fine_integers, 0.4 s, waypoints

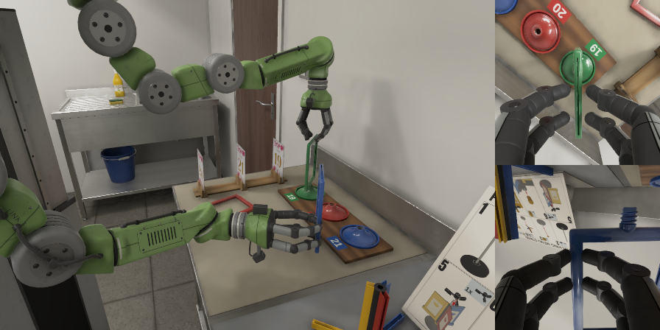R 558 106 143, 100 2 1, -1 99 -10, 8, tips 18 -13 146, 18 11 146, -18 11 146, -18 -13 146. L 542 523 226, 0 -1 -100, -96 26 0, 16, tips 18 16 146, 18 -16 147, -18 -16 146, -18 17 146. Base. Camera 540 -463 541, -20 90 -40, 98 21 -2
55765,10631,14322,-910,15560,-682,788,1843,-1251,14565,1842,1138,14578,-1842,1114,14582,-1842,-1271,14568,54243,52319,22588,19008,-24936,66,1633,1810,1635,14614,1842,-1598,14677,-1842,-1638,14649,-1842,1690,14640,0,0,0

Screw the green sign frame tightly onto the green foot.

55759,10633,14338,-903,15560,-676,0,1843,782,13526,1842,-1858,12843,-1842,-1880,12883,-1842,1651,12926,54211,52291,21388,18796,-25136,-43,241,1809,994,14614,1842,-726,14683,-1842,-874,14654,-1842,912,14646,9,0,-1
